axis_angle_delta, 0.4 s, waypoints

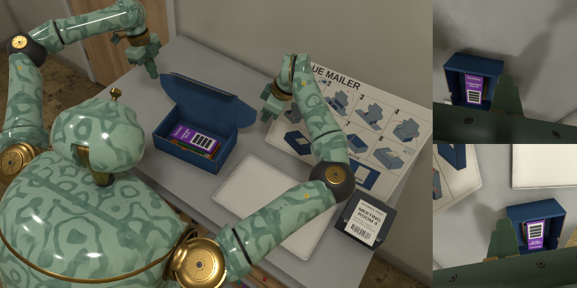R 616 -175 957, -1 25 -97, -100 -6 -1, 0. L 608 216 958, 0 -25 -97, 100 -1 1, 0. Base. Camera -46 -354 1701, 54 28 -80, 48 -88 2

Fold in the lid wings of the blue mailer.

right position: -0.2 2.0 0.0
left position: -0.1 -1.7 -0.1; rotation: -0.22 -0.84 0.50 0.1
base: 0.0 0.0 0.0
